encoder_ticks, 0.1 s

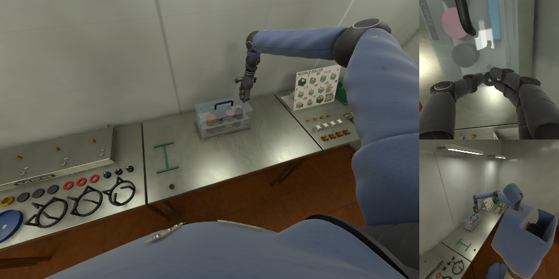R joints 93 27 -112 64 -71 11 125, 959 -275 217, 0 1 -100, 100 5 0, 14, tips 0 -20 175, 15 11 176, -15 22 180. Torso joints 938. Base. Head -2 54. Camera 133 -7 894, 58 -2 -81, -4 -100 0
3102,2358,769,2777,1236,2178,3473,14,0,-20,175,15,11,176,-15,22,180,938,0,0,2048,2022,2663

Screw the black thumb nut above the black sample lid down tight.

3102,2361,768,2777,1234,2176,3478,18,0,-23,175,15,13,176,-15,24,180,938,0,0,2048,2021,2663
